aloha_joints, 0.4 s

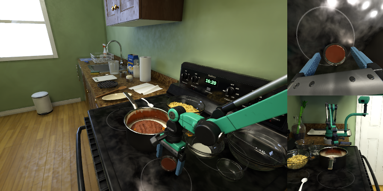R joints -9 35 140 6 90 89, 337 72 31, -2 10 -99, 98 18 0, 76. Camera 82 297 417, 81 -42 -40, -46 -89 0
[-0.156, 0.620, 2.441, 0.104, 1.576, 1.547, 1.00]

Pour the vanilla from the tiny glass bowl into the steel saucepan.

[-0.155, 0.660, 2.482, 0.103, 1.577, 1.544, 1.00]
